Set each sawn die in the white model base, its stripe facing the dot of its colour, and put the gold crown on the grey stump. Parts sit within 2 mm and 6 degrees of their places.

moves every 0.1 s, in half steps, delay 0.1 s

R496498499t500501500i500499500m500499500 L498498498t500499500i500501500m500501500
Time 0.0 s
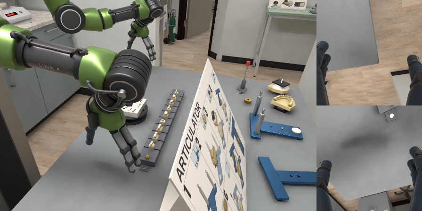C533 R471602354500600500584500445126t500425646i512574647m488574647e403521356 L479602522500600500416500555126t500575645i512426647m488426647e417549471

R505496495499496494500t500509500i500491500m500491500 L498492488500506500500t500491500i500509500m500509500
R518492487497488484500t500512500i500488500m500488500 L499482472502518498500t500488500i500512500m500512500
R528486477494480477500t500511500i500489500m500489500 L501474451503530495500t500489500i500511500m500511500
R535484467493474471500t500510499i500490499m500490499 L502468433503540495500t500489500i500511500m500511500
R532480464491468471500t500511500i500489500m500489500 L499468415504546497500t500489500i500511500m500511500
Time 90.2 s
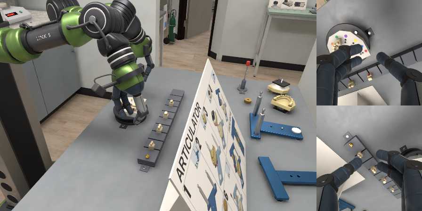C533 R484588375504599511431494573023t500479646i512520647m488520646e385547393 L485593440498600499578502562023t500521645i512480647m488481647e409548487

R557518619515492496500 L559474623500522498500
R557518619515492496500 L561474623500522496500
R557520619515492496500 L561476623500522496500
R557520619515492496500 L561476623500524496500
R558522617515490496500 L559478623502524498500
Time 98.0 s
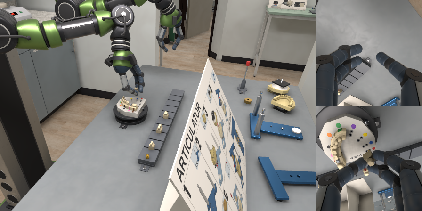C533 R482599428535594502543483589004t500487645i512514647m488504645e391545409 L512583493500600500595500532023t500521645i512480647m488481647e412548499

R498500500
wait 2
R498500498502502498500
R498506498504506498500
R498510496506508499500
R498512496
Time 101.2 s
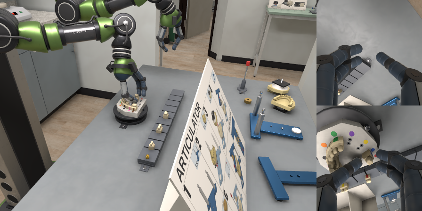C533 R482606428535594503546480586023t500479645i512520647m488518647e391544408 L512583493500600500595500532023t500521645i512480647m488481647e412548499

R505460492500490500500
R513452491500478498500t500504500
R517458488500466500500t500507499
R524466484498458500500
R528476481498452500500
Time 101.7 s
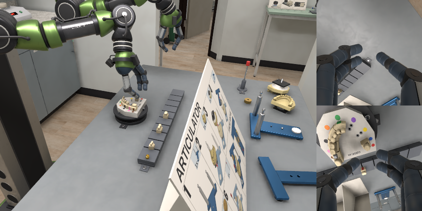C533 R484598427534594507535480591026t500477646i512520647m488519647e391545408 L512583493500600500595500532023t500521645i512480647m488481647e412548499

R530482479498452500500
R533488477498450498500t500501500
R535490478498452498500
R535494478498450498500
R533496477498452498500
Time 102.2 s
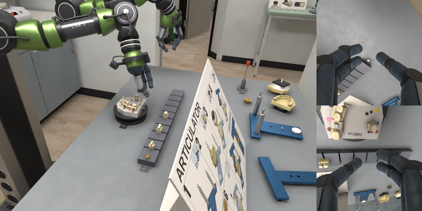C533 R491595423530594517502481598023t500479645i512520647m488519647e392545406 L512583493500600500595500532023t500521645i512480647m488481647e412548499

R532498479498450498500
R534500480498452498500
R534502480500452498500
R535504478500452498500
R535506478500452498500
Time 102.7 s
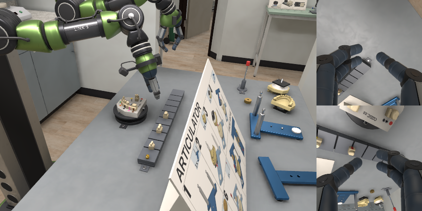C533 R498596419523594526469482593023t500479645i512520647m488519647e395544403 L512583493500600500595500532023t500521645i512480647m488481647e412548499

R532510479498450498500
R532512481498450498500
R530518481498450498500
R526522483500452496500
R522526486500454496500
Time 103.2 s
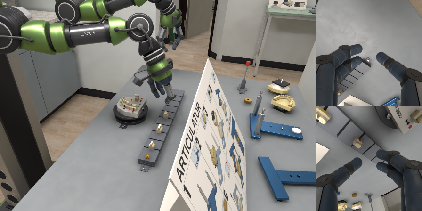C533 R505599416513594531439483577023t500479645i512520647m488519647e400541401 L512583493500600500595500532023t500521645i512480647m488481647e412548499

R513532489500460498500
R507534495500470498500
R502526496500482498500
hold
hold
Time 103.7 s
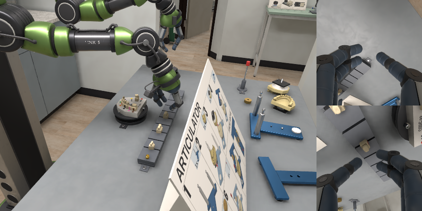C533 R508605414507594534422483561023t500479645i512520647m488519647e404540399 L512583493500600500595500532023t500521645i512480647m488481647e412548499

hold
hold
hold
R498516500
R498534500498498500500
R498542500
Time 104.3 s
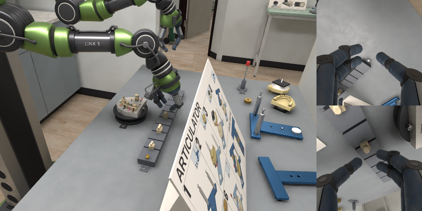C533 R508606414507594534422484560023t500479645i512520647m488519647e404540399 L512583493500600500595500532023t500521645i512480647m488481647e412548499

R500540500
R500530500
R498520500
R498512500
hold
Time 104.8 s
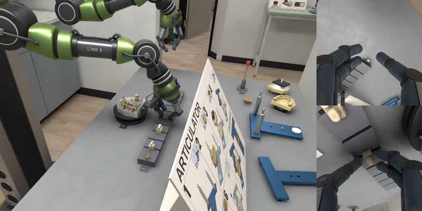C533 R508613414507594533421484560023t500480645i512520647m488519647e406539399 L512583493500600500595500532023t500521645i512480647m488481647e412548499

hold
R496502500t500503501i500495500m500496500
Rt500504501i500494500m500495500
Rt500504500i500494500m500495500
Rt500505500i500494500m500495500
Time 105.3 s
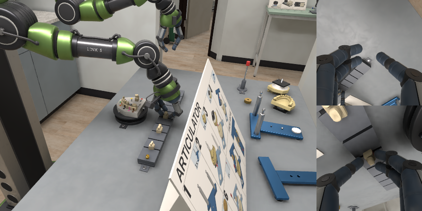C533 R508613414507594533421485560016t500483646i512516647m488516647e406538399 L512583493500600500595500532023t500521645i512480647m488481647e412548499

Rt500505500i500494500m500495500
Rt500500501i500497499m500495500
Rt500499500i500499499m500495500
Rm500495500
Rm500495500
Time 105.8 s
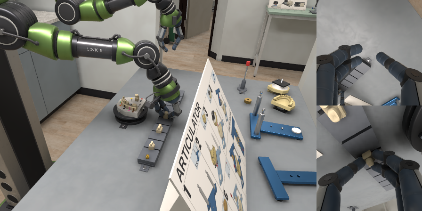C533 R508614414507594533421484560009t500485646i512513647m488509647e406539399 L512583493500600500595500532023t500521645i512480647m488481647e412548499

Rt500503499i500497499m500499499
Rt500506498i500494498m500498498
Rt500507498
R496498500t500505498
R496486500t500503499m500501500
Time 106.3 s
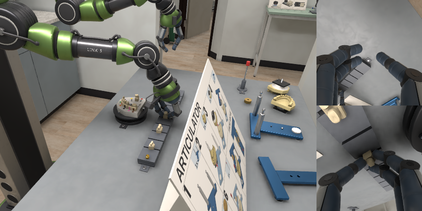C533 R508614414507594533421484560005t500487645i512514647m488505645e406539399 L512583493500600500595500532023t500521645i512480647m488481647e412548499

R496472500t500502499i500495498
R496454502500506498500m500501501
R494444503500514500500
R489446505500526500500
R487454505500536500500
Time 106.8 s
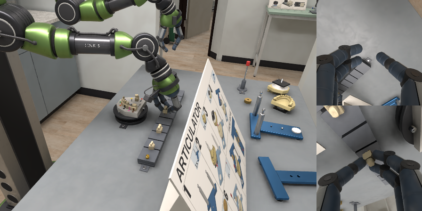C533 R508607415508594533424485563006t500487645i512514647m488506646e404540400 L512583493500600500595500532023t500521645i512480647m488481647e412548499

R483462506500544500500
R483464508500548500500
R479468512500550500500
R475470511500550502500
R472474515500548500500
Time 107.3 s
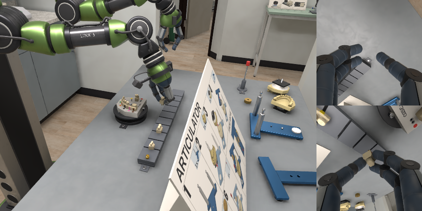C533 R505600416518594529447484583006t500487645i512514647m488506646e400542401 L512583493500600500595500532023t500521645i512480647m488481647e412548499

R470476515502548500500
R468480517502548500500
R468482517500550502500
R466486518500550502500
R466488518500550502500
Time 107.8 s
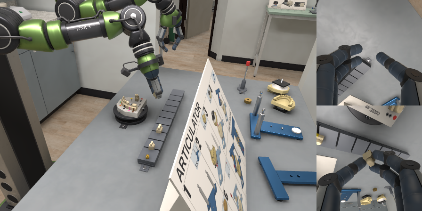C533 R499595419527594522478484596006t500487645i512514647m488506646e396543404 L512583493500600500595500532023t500521645i512480647m488481647e412548499

R466490518500548500500
R466492518500548500500
R464496520500548500500
R464498520502550502500
R464502520502550502500
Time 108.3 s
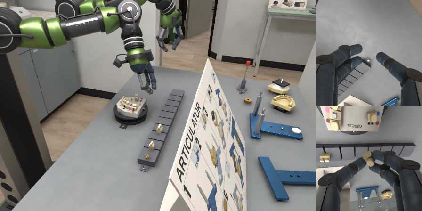C533 R493594423533594512512483598006t500487645i512514647m488506646e395543407 L512583493500600500595500532023t500521645i512480647m488481647e412548499

R466504518502550500500
R468510519500548500500
R472516515500548500500
R477524512500538502500
R483528506500528502500
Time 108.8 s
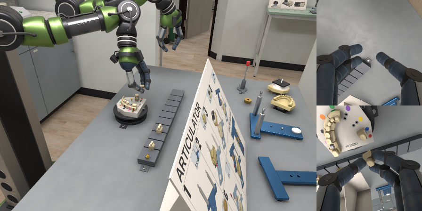C533 R487596427535594501545483588006t500487645i512514647m488506646e395543409 L512583493500600500595500532023t500521645i512480647m488481647e412548499

R490520503500516500500
hold
hold
R498500500502500500500
R498500500
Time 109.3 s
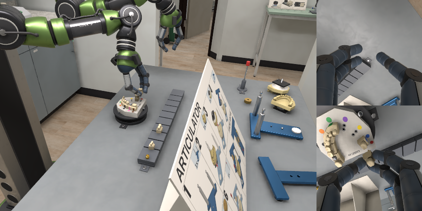C533 R485599427534594497553483583006t500487645i512514647m488506646e395542410 L512583493500600500595500532023t500521645i512480647m488481647e412548499

hold
R498500498500500500500
R498502498500502500500
R498506500500504500500
R498510500500506500500
R498512500
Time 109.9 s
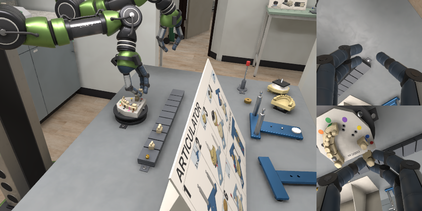C533 R485600427534594498554483583006t500487645i512514647m488506646e396542410 L512583493500600500595500532023t500521645i512480647m488481647e412548499

R498512500
R498512500
R498512500
R498512500
R498512498
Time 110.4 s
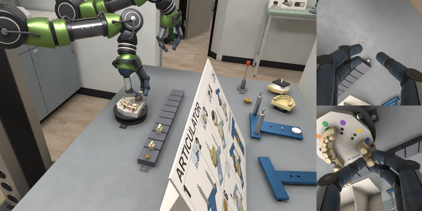C533 R486603427534594497555483582006t500487645i512514647m488506646e397542411 L512583493500600500595500532023t500521645i512480647m488481647e412548499

R498510498
R498512498
R496512498
R496510500
hold
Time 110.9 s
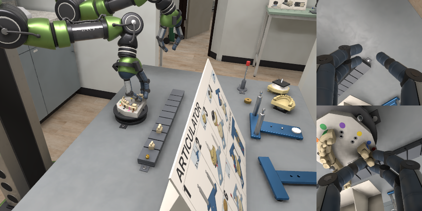C533 R486606427534594497555483582006t500487645i512513647m488506646e397542411 L512583493500600500595500532023t500521645i512480647m488481647e412548499

R498502500
hold
hold
Rt500501500
Ri500498500
Rt500499500i500501500m500501500
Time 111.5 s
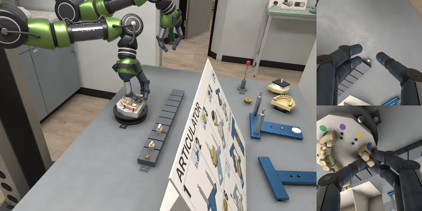C533 R486606427534594497555483582006t500487645i512514647m488506646e397542411 L512583493500600500595500532023t500521645i512480647m488481647e412548499

Rt500498500i500502500m500503500
Rt500496500i500503499m500504500
Rt500495500i500504499m500505500
Rt500491501i500505500m500510501
Rt500490501i500503500
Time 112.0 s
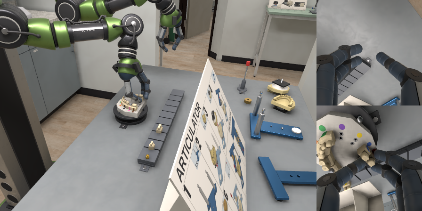C533 R486606428534594497555483582011t500485644i512517647m488510646e397542411 L512583493500600500595500532023t500521645i512480647m488481647e412548499

Rt500489502m500507501
Rt500490502m500504500
R496500496t500491502
R496486496t500492502
R497472492500498500500
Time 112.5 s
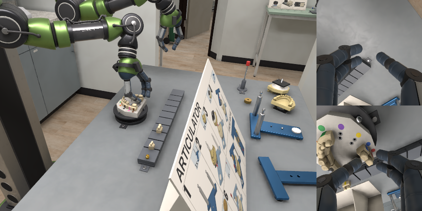C533 R486606428534594497555483582024t500478644i512520647m488519647e397542411 L512583493500600500595500532023t500521645i512480647m488481647e412548499

R500460482502488500500
R501456472502478504500t500505500
R504462462501466506500t500507500
R505470456499458508500t500507499
R507478454499454508500
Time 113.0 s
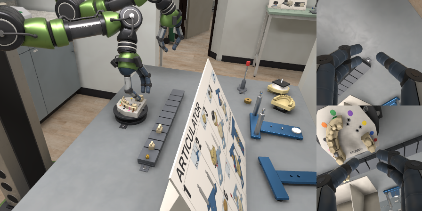C533 R486599423532595502545483588025t500477646i512520647m488520647e395543408 L512583493500600500595500532023t500521645i512480647m488481647e412548499

R507484452497452508500
R507488451497452508500
R507490451497452508500
R507492451497454508500
R507494451495454508500
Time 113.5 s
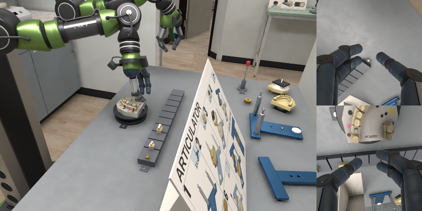C533 R488596415525596509517486598023t500479645i512520647m488520647e394544405 L512583493500600500595500532023t500521645i512480647m488481647e412548499

R507494451495454506500
R507496451495452506500
R507496451495452506500
R507498451493452505500
R507500451493452505500
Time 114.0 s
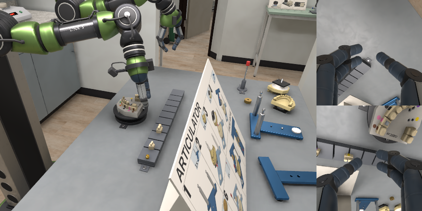C533 R490595405516598514485489598023t500479645i512520647m488520647e393544401 L512583493500600500595500532023t500521645i512480647m488481647e412548499

R507500451493452505500
R507500453493452505500
R509502453494454503500
R509502453492454503500
R507504453492454503500
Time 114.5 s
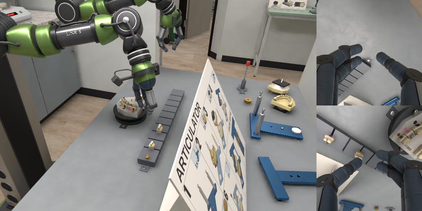C533 R492596395506599513451492587023t500479645i512520647m488520647e393544397 L512583493500600500595500532023t500521645i512480647m488481647e412548499

R507504453492452503500
R507506453492452501500
R507508453492452501500
R507508454492452499500
R507512454492452499500
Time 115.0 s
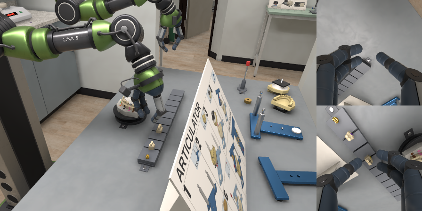C533 R494597386501600509427495569023t500479645i512520647m488520647e394544395 L512583493500600500595500532023t500521645i512480647m488481647e412548499

R507514456492452499500
R505520458490454499500
R504526464490454499500 L498498500
R503532474492462499500
R500536484496472500500
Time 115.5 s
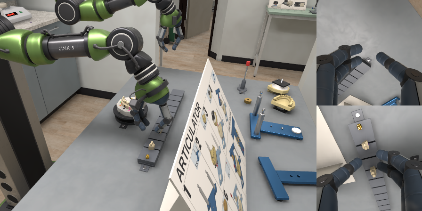C533 R495600378499600503409498541023t500479645i512520647m488520647e394544392 L512583493500600500595500532023t500521645i512480647m488481647e412548499

R499526492498484498500
R498514496
hold
hold
hold
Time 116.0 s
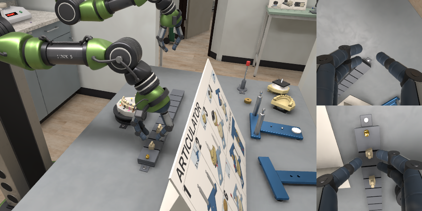C533 R496605375499600500404499529023t500479645i512520647m488520647e393544392 L512583493500600500595500532023t500521645i512480647m488481647e412548499

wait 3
R498498502
hold
hold
R498516500498498500500
R498532500
R498542500
R500538500500500498500
R498530500
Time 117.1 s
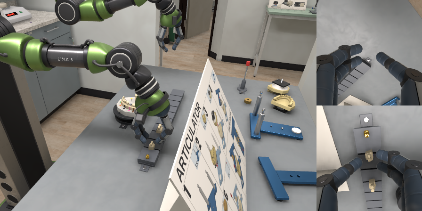C533 R496609376499600500404499529023t500479645i512520647m488520647e394544392 L512583493500600500595500532023t500521645i512480647m488481647e412548499

R498522500
hold
hold
hold
Rt500504500i500496500m500496500
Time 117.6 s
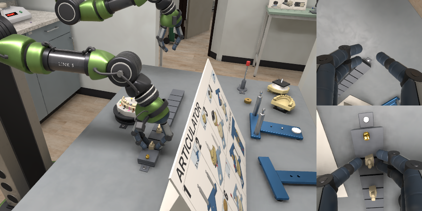C533 R496614376500600500404500529023t500479645i512520647m488520647e394544392 L512583493500600500595500532023t500521645i512480647m488481647e412548499

Ri500495500m500495500
Rt500504500i500495500m500495500
Rt500504500i500495500m500495500
Rt500504500i500495500m500495500
Rt500504500i500495500m500495500
Rt500501500i500499500m500499500
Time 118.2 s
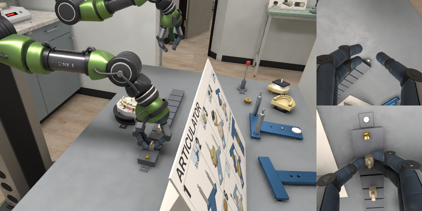C533 R496614376500600500404500529012t500485645i512514647m488513647e394544392 L512583493500600500595500532023t500521645i512480647m488481647e412548499

Rt500504498i500497498m500497498
R498498500t500506498i500496498m500496498
R498488500
R498472502i500495498m500495498
R495454506500502500500
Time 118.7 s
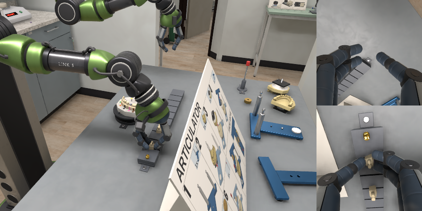C533 R496614376500600500404500529010t500486645i512513647m488513647e394544392 L512583493500600500595500532023t500521645i512480647m488481647e412548499

R490442515500506500500
R480432536500516500500
R469430561500528500500
R460436586500538500500
R452448603500544502500
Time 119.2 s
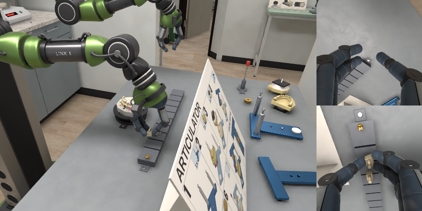C533 R494603380500600500407500536009t500486646i512512646m488512646e391545393 L512583493500600500595500532023t500521645i512480647m488481647e412548499

R447462613500548502500
R445472617500548502500
R445482619500548500500
R445488619500546500500
R445496617500546500500
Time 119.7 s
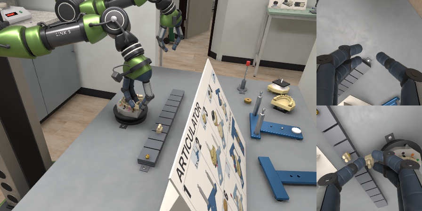C533 R484595402500600500422500563009t500486646i512512646m488512646e385547400 L512583493500600500595500532023t500521645i512480647m488481647e412548499

R446502611500544500500
R453510596500540502500
R461518578500532502500
R474524553500522502500
R485528531
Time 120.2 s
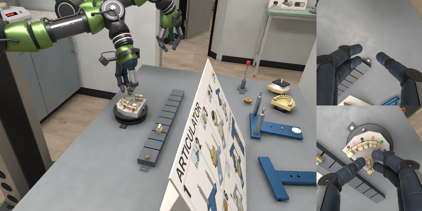C533 R474596424500600499444500583009t500486646i512512646m488512646e384547405 L512583493500600500595500532023t500521645i512480647m488481647e412548499

R491520513502506500500
R494512503
hold
hold
hold
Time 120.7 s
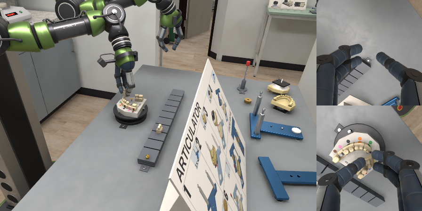C533 R472600428500600500449500586009t500486646i512512646m488512646e385547407 L512583493500600500595500532023t500521645i512480647m488481647e412548499

R498500500
R498504500498502500500
R500508500
R500510500498504500500
R498512498t500506497i500496499m500496499
R498512498
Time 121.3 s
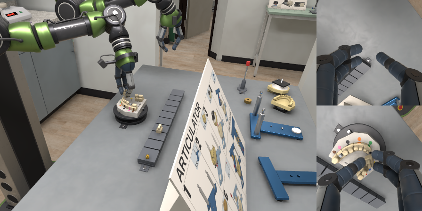C533 R472601428500600499450500586009t500486646i512512646m488512646e385546407 L512583493500600500595500532023t500521645i512480647m488481647e412548499

R496512498
R498512500
R498512500
R498512500
R498512500
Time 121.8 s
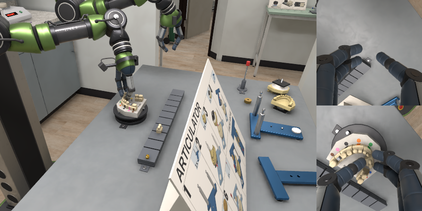C533 R472603428500600499450501587009t500487645i512513647m488513647e385546407 L512583493500600500595500532023t500521645i512480647m488481647e412548499

R496512498
R496512498
R498508498
hold
R498502500500500498500
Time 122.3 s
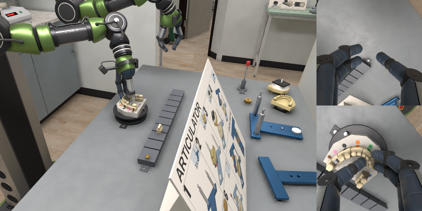C533 R472606428499600499450501587009t500487645i512513647m488513647e385546407 L512583493500600500595500532023t500521645i512480647m488481647e412548499

Rt500504499i500495498m500494498
hold
hold
Lt500503501i500498501m500497501
R498498498 Lt500516504i500485504m500484503
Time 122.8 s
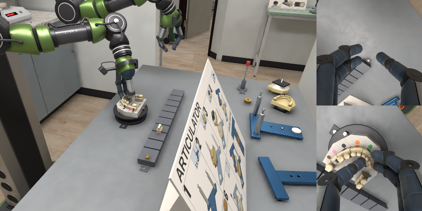C533 R472606428500600499450501587009t500486645i512513647m488512647e385546407 L512583493500600500595500532023t500521645i512480647m488481647e412548499

Lt500533505i500470504m500465504
Lt500545500i500455500m500458500
Lt500540496i500463497m500460496
Li500473495
hold
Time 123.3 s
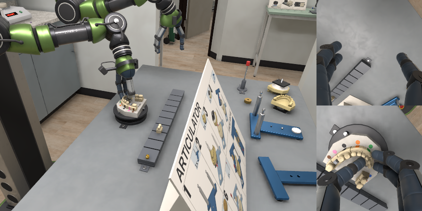C533 R472606428500600499450501587009t500486645i512512646m488512647e385546407 L512583493500600500595500532116t500568648i512436649m488434649e412548499

hold
hold
Rt500503499i500498499m500498499
Rt500501500i500499500m500499500 Li500499500
Rt500498500i500502500m500502500
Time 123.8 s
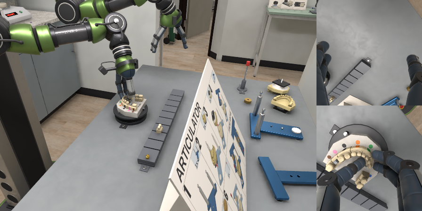C533 R472606428500600499450501587010t500486645i512513647m488513647e385546407 L512583493500600500595500532126t500575646i512427647m488427647e412548499

Rt500497500i500503500m500503500
Rt500496500i500504500m500504500
Rt500495500i500505500m500506500
Rt500497500
Rt500498500m500503500
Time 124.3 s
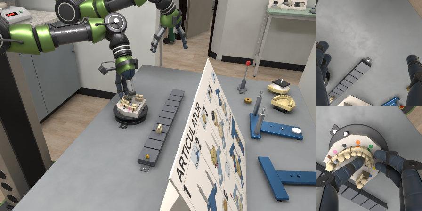C533 R472606428500600499450501587020t500481645i512517647m488518647e385546407 L512583493500600500595500532126t500575646i512426646m488427647e412548499

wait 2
R498492500 Lt500492500i500509500m500508500
R498476498 Lt500488500i500512500m500512500
R507460491500494500500 Li500511500m500511500
R519446476500484500500 Lt500490499i500511499m500511499
R533448457500474500500 Lt500489500i500511500m500511500
